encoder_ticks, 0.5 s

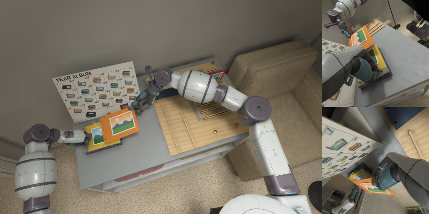R joints 134 8 -94 65 136 -68 117, 796 294 145, -38 91 -16, 3 -17 -99, 0, tips 22 48 152, 30 66 154, 5 66 154. L joints 124 77 -81 77 127 -89 -83, 687 584 63, 3 -4 -100, -11 99 -4, 0, tips 21 -48 153, 29 -65 154, 6 -70 155. Torso joints 241. Base. Camera 320 239 1080, 43 -9 -90, -22 -98 0
3572,2143,981,2789,3590,1269,3382,0,22,48,152,30,66,154,5,66,154,3461,2923,1128,2920,3490,1032,1101,0,21,-48,153,29,-65,154,6,-70,155,241,0,0,2048

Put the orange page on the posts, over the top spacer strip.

3572,2143,981,2789,3591,1269,3382,0,23,71,143,29,53,148,6,58,150,3461,2923,1128,2920,3490,1032,1101,13,21,-41,153,30,-75,154,6,-75,154,241,0,0,2048
